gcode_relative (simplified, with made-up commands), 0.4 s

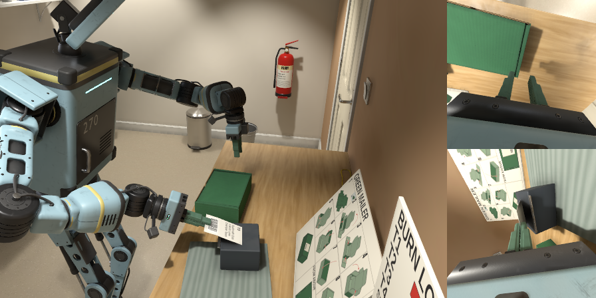R 536 -262 968, 93 14 -34, -33 -4 -94, 0. L 563 138 994, 11 -3 -99, 7 100 -2, 30. Base. Camera 736 -1042 1605, -17 88 -45, 98 19 0

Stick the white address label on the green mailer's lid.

T1 G91 G1 X-5.4 Y-0.7 Z40.7 A-0.1 B0.0 C0.3 S0.0
